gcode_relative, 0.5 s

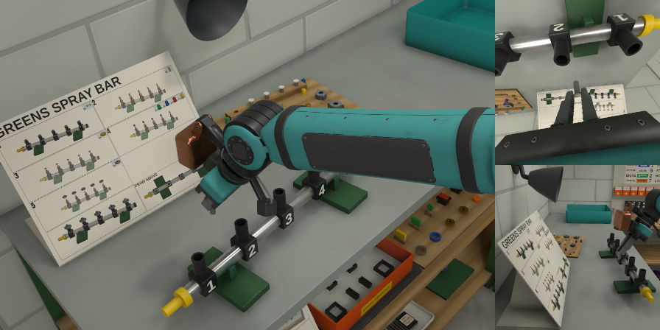R 565 204 149, 52 22 -82, -39 92 -1, 15. Base. Camera -133 446 782, 72 -33 -61, -49 -87 -10

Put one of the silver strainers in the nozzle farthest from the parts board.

G91 G1 X-55.2 Y51.0 Z4.3 A0.0 B0.0 C0.0 S12.4
